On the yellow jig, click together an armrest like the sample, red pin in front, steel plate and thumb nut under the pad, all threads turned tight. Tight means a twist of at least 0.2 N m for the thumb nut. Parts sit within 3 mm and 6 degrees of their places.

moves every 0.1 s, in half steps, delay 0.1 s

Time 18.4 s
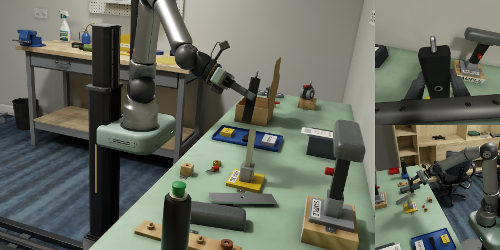C518 R556564521587539470475482405043e470496611

R507500457525514483500
R502510467509506492500
R499510481
R501506494500500500500
hold
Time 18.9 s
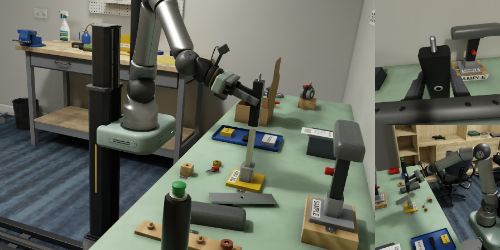C518 R557564512588534468466500406043e473499602

hold
R500506500
R498512501
R498520501
R501526502
R500534500
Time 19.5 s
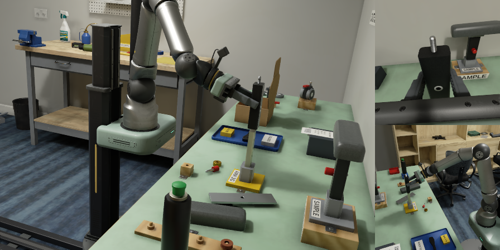C518 R557567512588534468466500406043e474499601

R500544500e501510477
R500560500e505514468
R500574500
R500578500
R500574500501500502500
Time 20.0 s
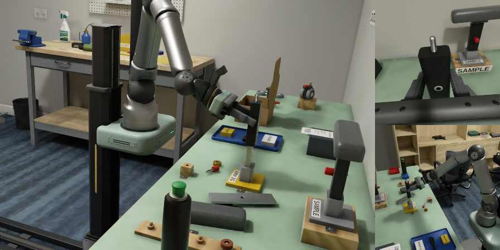C518 R557582512588534468466500406043e476503593

R500560500
R499548503
R498536501
R500524500
R500524500
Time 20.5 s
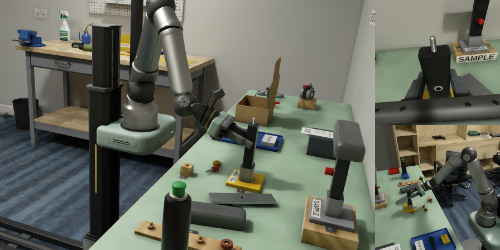C518 R557596512588534468466500406043e480508584

R500528500
R500528500
hold
hold
R500520500
R500512500
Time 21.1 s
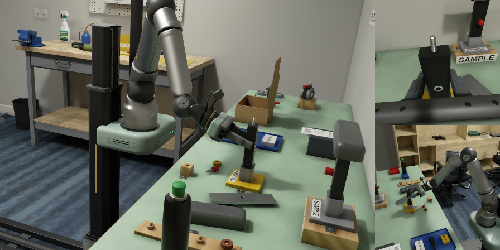C518 R557597512589533468466500406043e480508583

R500504500
R500496500
hold
hold
R500500500501500502500
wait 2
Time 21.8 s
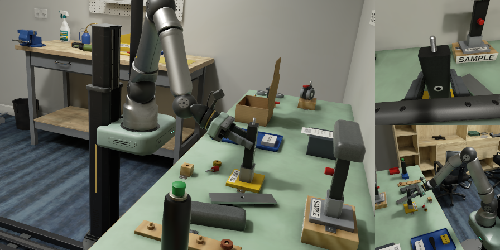C518 R557597512589533468466500406043e480508584

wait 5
R500500500501500502516
R500500500500500500500
hold
hold
hold
R487496506501500502500
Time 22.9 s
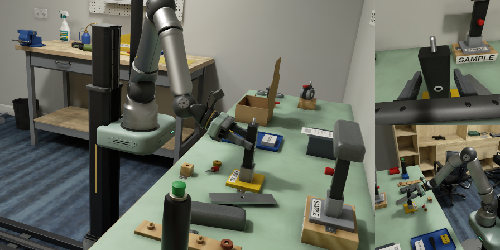C518 R557597512589533468466500406059e480508584

R467488513501500504500
R455488519496500515500
R455502523489496530500
R468518527482490548500
R479530526480486567472
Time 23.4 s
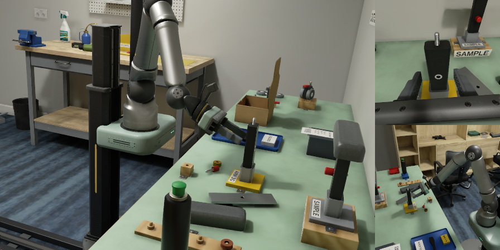C518 R549595516584543467467492406059e476503592

R487532523480484570500
R487526516483482560500e525492536
R487524513489482551500e540498533
R490522517492482552500e546502529
R488522518494480552500e549504525
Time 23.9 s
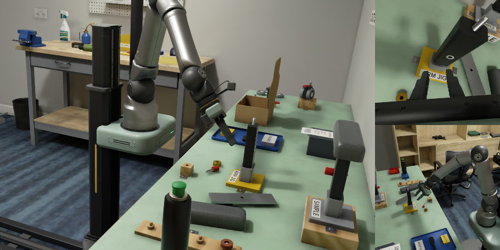C518 R544603522554578468495465407031e481500603

R487522516496478551500
R485526520501472558500
R481526525505466567500
R478524525508464569500
R480522521512466564500
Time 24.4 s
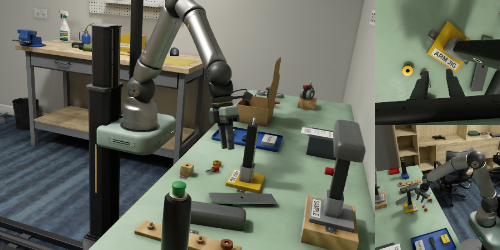C518 R541609527513596475537472412031e496503609

R485518517512474550500
R490512514510484532500
R493504507507490517500
hold
hold
